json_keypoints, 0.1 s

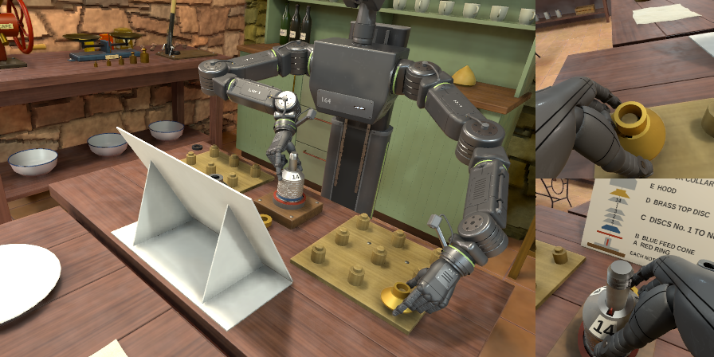R 460 1 880, 9 52 -85, 99 -17 0, 51, tips 13 -4 105, 12 82 105, 6 37 53, -8 35 47, -18 35 43. L 662 383 793, 3 -53 -85, -100 -7 0, 45, tips 12 0 105, 13 -78 106, 5 -36 61, -9 -33 55, -18 -33 49. Base. Camera 1342 440 1346, -78 -45 -45, -53 84 8
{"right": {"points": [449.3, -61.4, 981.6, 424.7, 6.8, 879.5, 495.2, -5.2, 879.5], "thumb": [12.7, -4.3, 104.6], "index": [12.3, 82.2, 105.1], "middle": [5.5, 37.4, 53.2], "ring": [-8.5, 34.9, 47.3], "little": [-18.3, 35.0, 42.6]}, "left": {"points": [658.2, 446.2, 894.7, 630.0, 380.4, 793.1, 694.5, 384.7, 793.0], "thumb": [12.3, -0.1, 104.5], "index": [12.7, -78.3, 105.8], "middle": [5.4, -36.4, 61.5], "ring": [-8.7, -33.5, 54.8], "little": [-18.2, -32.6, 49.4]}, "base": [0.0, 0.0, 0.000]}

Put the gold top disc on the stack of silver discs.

{"right": {"points": [445.8, -80.1, 993.9, 418.1, -11.2, 891.9, 494.7, -24.3, 891.9], "thumb": [12.8, -9.1, 103.8], "index": [12.4, 86.6, 104.3], "middle": [5.5, 36.4, 59.1], "ring": [-8.5, 33.9, 50.1], "little": [-18.3, 33.0, 47.6]}, "left": {"points": [658.2, 445.5, 900.3, 637.8, 380.3, 798.7, 686.7, 383.6, 798.6], "thumb": [13.2, -17.0, 105.2], "index": [13.6, -64.2, 106.7], "middle": [5.4, -36.3, 58.8], "ring": [-8.7, -33.4, 52.5], "little": [-17.2, -33.6, 47.4]}}
